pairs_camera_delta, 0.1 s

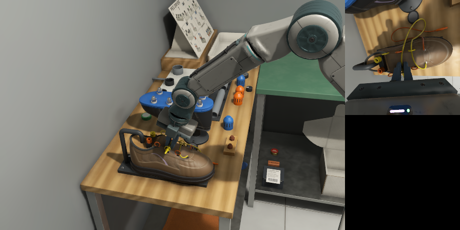R -6 90 1047, -20 68 71, 88 44 -16, 6. Camera 786, -6 -83 -55

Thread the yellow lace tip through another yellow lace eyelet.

position x=-5 y=+4 z=-2 rotation rx=-0.7 ry=-2.2 rz=-0.8 grip=-6
